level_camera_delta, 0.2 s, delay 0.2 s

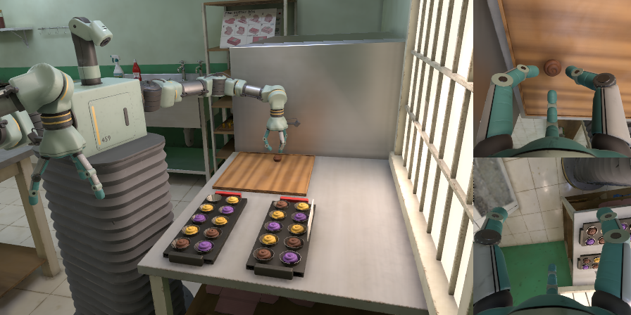R -398 344 758, 0 100 0, 81 0 59, 142, tips 0 -82 147, 71 41 147, -71 41 147. L 158 551 1556, 0 100 0, 29 0 -96, 50, tips 0 33 147, 29 -16 147, -28 -16 147. Base. Camera 623, -2 35 94, 100 5 0

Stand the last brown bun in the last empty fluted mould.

R500500500500500500500 L499514500500500500501t500500500i500500500m500500500 B500500500
